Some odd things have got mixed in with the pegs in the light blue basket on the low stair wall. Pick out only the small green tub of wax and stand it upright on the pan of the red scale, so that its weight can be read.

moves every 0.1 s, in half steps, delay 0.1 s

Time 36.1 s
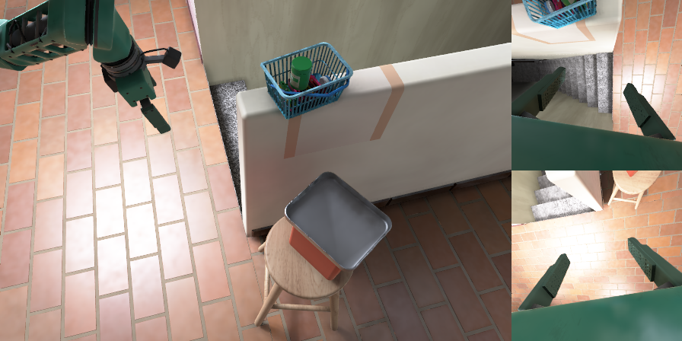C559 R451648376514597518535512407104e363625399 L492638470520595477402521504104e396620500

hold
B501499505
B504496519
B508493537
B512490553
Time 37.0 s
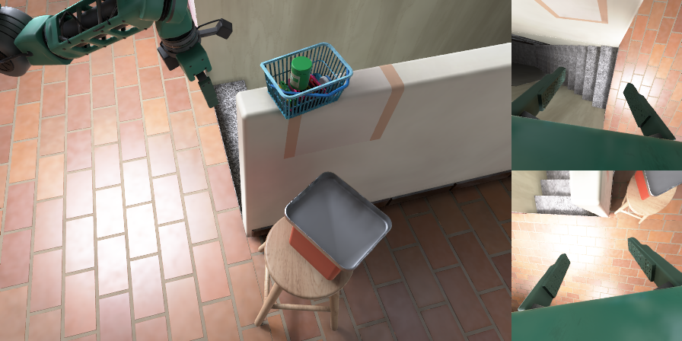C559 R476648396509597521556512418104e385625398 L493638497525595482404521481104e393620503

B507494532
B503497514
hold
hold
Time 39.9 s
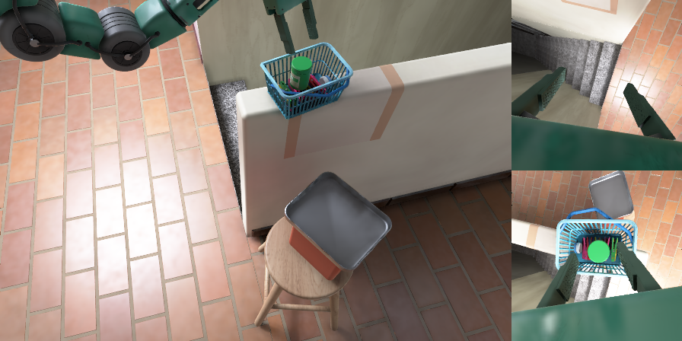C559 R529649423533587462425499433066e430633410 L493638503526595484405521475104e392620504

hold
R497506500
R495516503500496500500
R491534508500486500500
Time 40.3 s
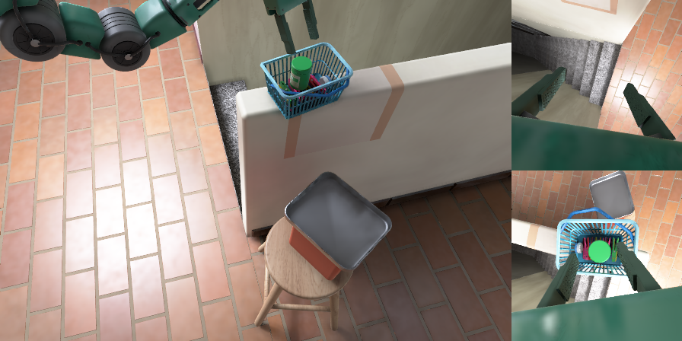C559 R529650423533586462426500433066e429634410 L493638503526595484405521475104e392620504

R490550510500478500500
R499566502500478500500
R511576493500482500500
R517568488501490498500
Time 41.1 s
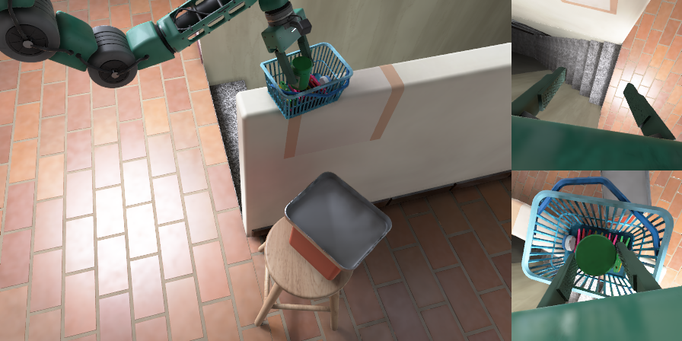C559 R531673422539586469438500421066e422642406 L493638503526595484405521475104e392620504

R504512495
hold
hold
hold
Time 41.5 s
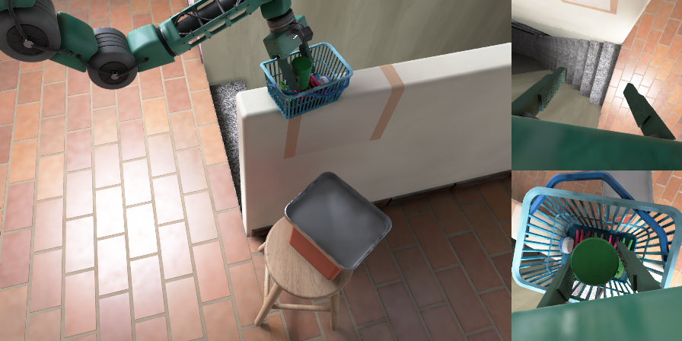C559 R532675421539586469438500421066e422642405 L493638503526595484405521475104e392620504

R500498500500500500480
hold
hold
hold
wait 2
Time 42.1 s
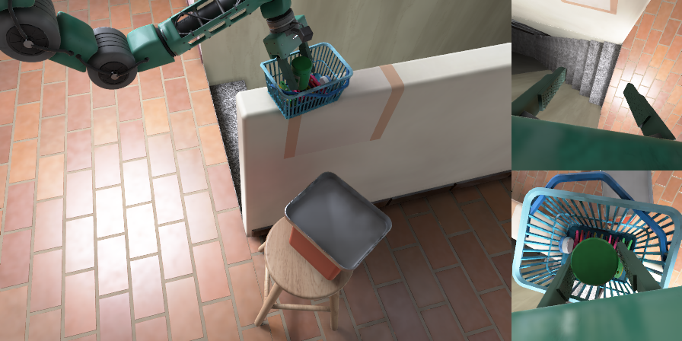C559 R532675421539586469438500421061e422642405 L493638503526595484405521475104e392620504

hold
hold
hold
hold
R502500501500500500494
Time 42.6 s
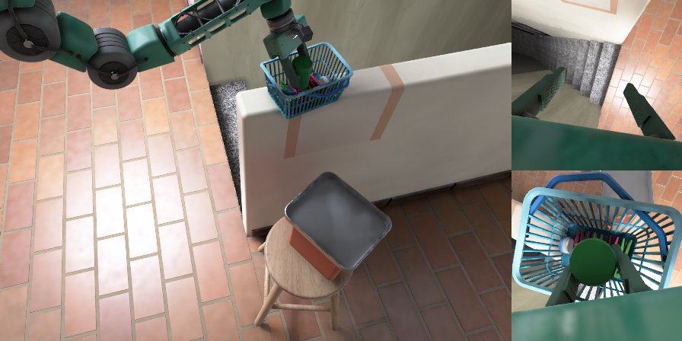C559 R532675421539586469438500421051e422642405 L493638503526595484405521475104e392620504

R499494502
R499484502
R498462503
R495442506
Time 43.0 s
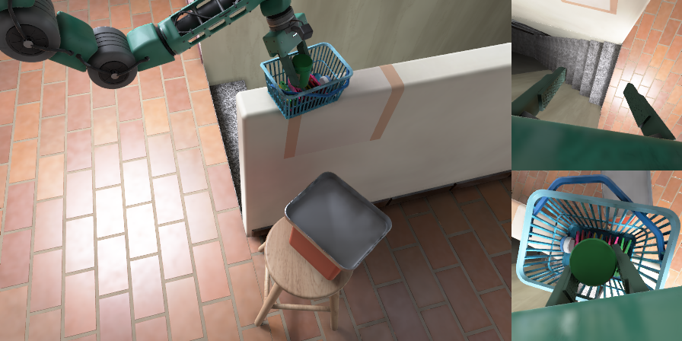C559 R532671421539586469438500421050e423642406 L492638503526595484405521475104e392620504

R492424507
R491420505
R493434505
R496460505
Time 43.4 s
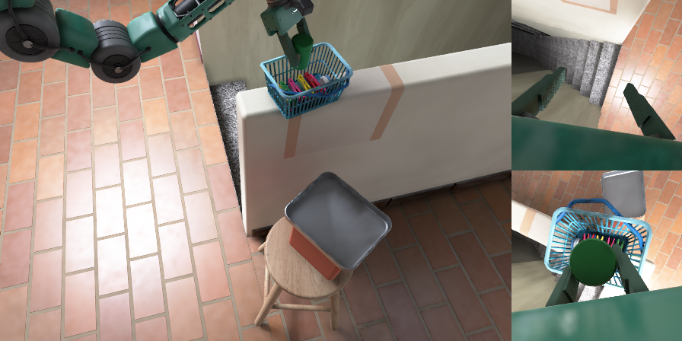C559 R530656423540586469438500421050e425638407 L493638503526595484405521475104e392620504

R499484502
hold
R500498500
hold
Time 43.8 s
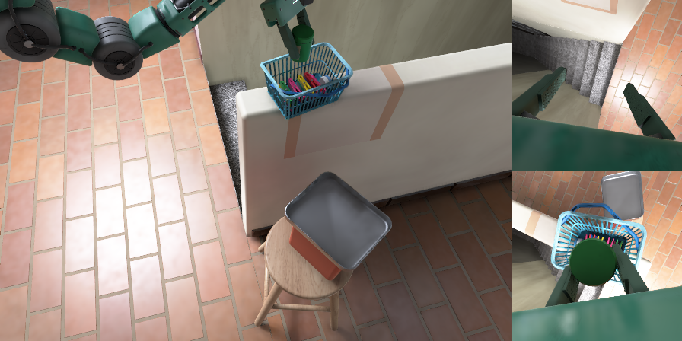C559 R530654423539586469438500421050e426637408 L493638503526595484405521475104e392620504

hold
hold
R503500492
R508500481
R517498462
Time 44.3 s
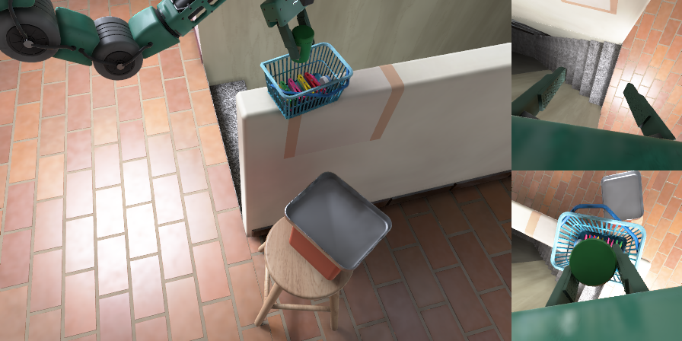C559 R531654421539587469438500421050e426637407 L493638503526595484405521475104e392620504

R524498443500498500500
R534500425
R539504408500496500500
R543508399500496500500
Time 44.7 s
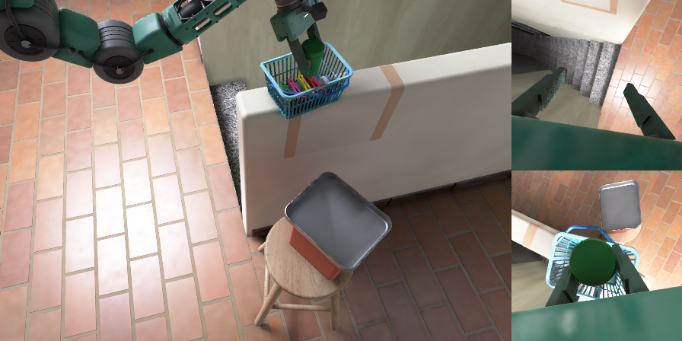C559 R537654406539587470440500420050e428637404 L493638503526595484405521475104e392620504

R544514395498494499500
R545520398498494499500
R543528399
R542538401500496500500
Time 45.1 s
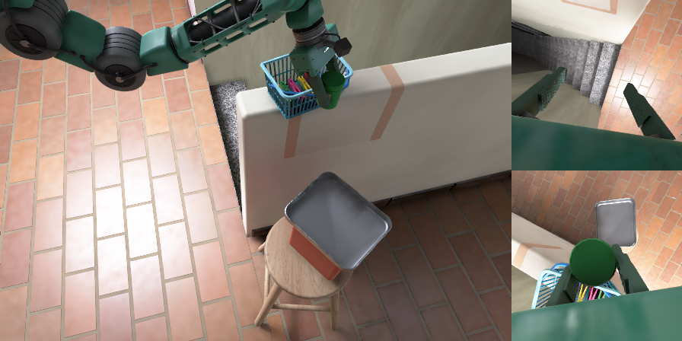C559 R547658384540587471442500418050e433637398 L493638503526595484405521475104e392620504

R540550407500494500500
R537564414500494497500
R534576425500494497500
R525592439
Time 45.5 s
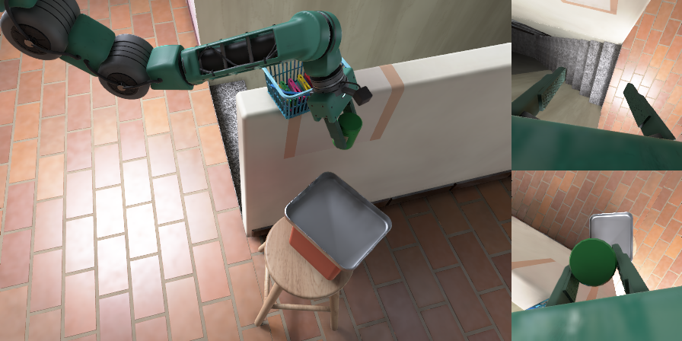C559 R554671366542587473446500416050e436638393 L493638503526595484405521475104e392620504

R521600453498496499500
R516610467498494499500
R513612474498494499500
R509614479501494498500
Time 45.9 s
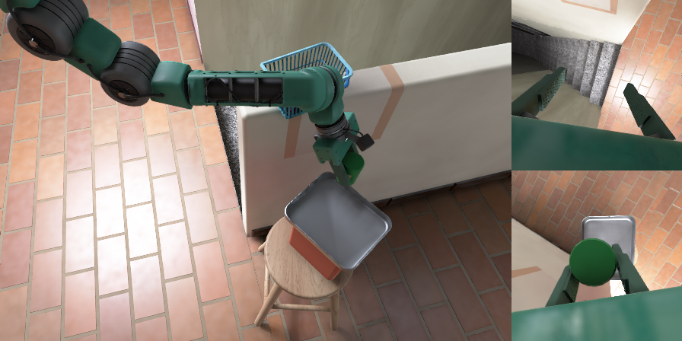C559 R558693357543587474449500414050e438640390 L493638503526595484405521475104e392620504

R508616483501494498500
R507614485
R508614486498496499500
R506602489
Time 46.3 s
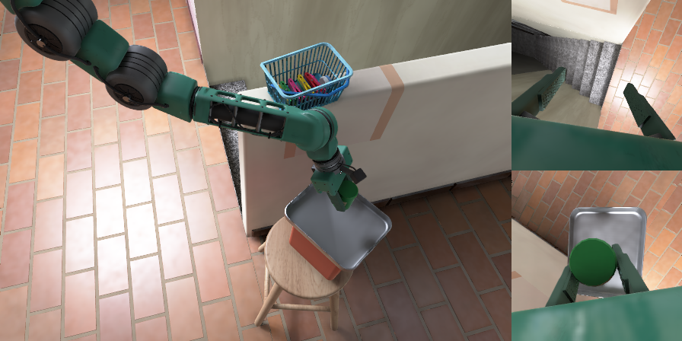C559 R560717353544586476451500413050e442639388 L493638503526595484405521475104e392620504

R505588494e540476488
R502564497
R502544501
R500530503
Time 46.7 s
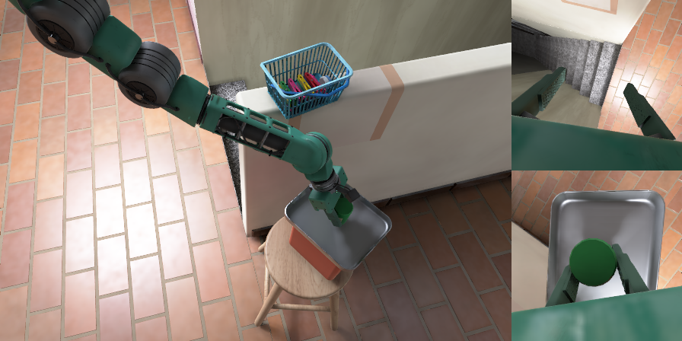C559 R561732352544586476452500412050e450635386 L493638503526595484405521475104e392620504

R500520503
R500512500
R500508500
hold
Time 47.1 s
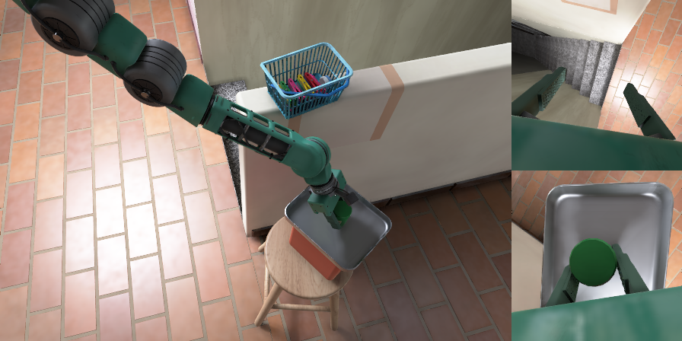C559 R561734352545586476452500412050e452633385 L493638503526595484405521475104e392620504

hold
R497504500500500500526
hold
hold
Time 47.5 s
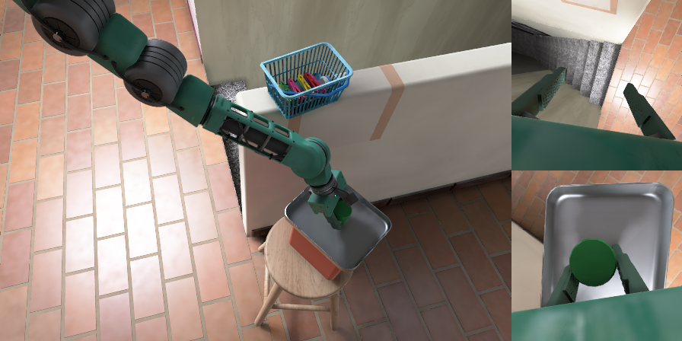C559 R561734352545586476452501412050e452633385 L493638503526595484405521475104e392620504

hold
hold
hold
hold
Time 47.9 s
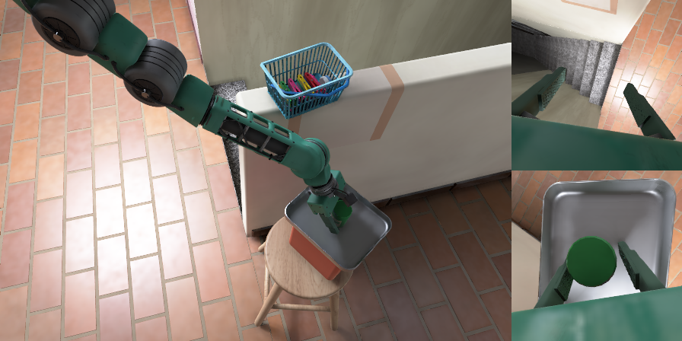C559 R561735352545586476452500412076e452633385 L493638503526595484405521475104e392620504

hold
hold
R499496502
R496490502
R492480504
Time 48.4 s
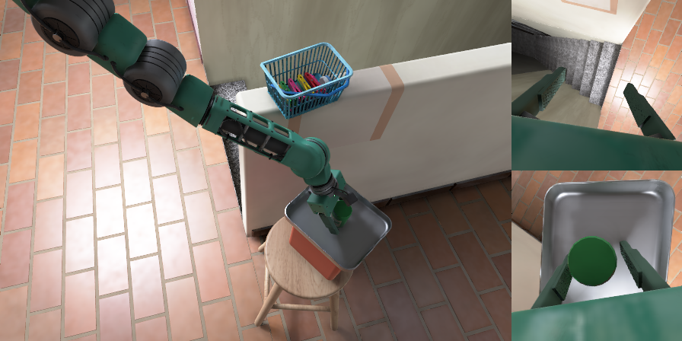C559 R560734352545586476452500412076e451634386 L493638503526595484405521475104e392620504

R488468506
R483448509
R477428513
R473414515
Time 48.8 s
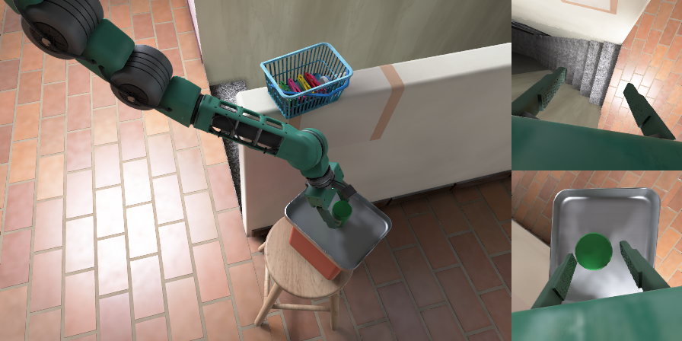C559 R557723354545586476452500412076e440640388 L493638503526595484405521475104e392620504

R475408516
R480418512
R484436508
R489456504
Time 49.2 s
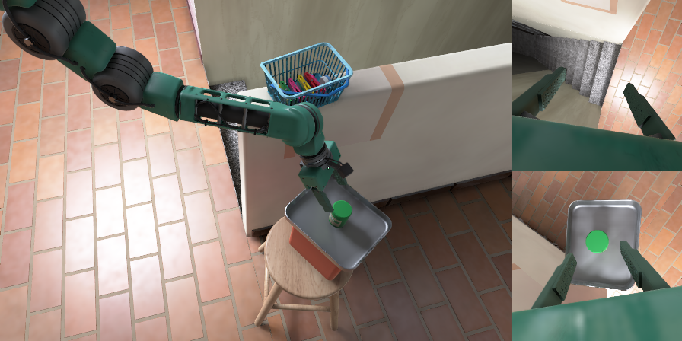C559 R552706357545586476452500412076e431642391 L493638503526595484405521475104e392620504

R493474502
R499488502
hold
R500500500
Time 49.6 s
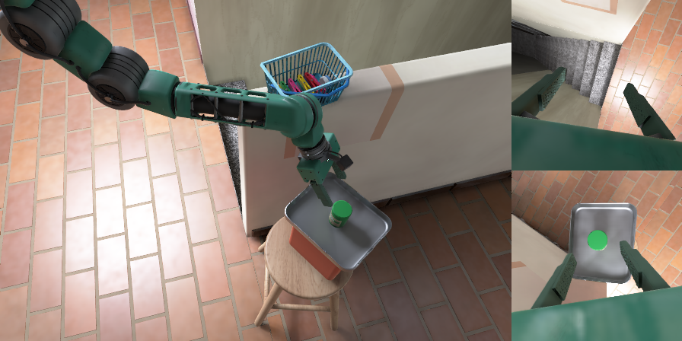C559 R551703357545586476452500412076e430643391 L493638503526595484405521475104e392620504

hold
hold
hold
hold
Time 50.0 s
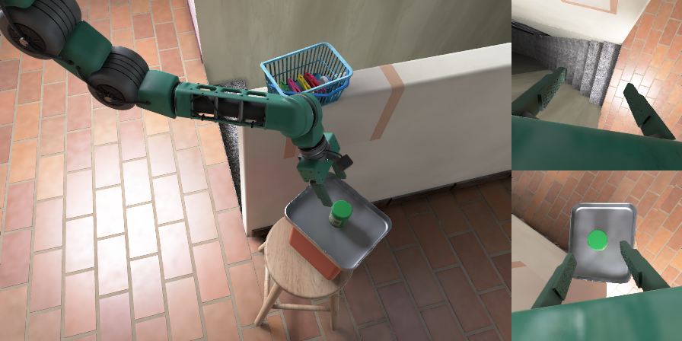C559 R551703357545586476452500412076e430643391 L493638503526595484405521475104e392620504

hold
hold
hold
hold
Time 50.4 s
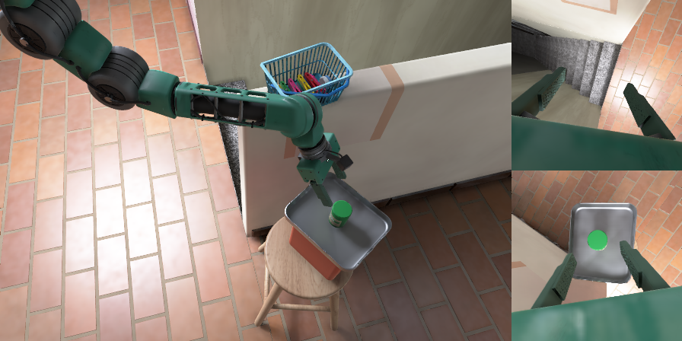C559 R551703357545586476452500412076e430643391 L493638503526595484405521475104e392620504

done
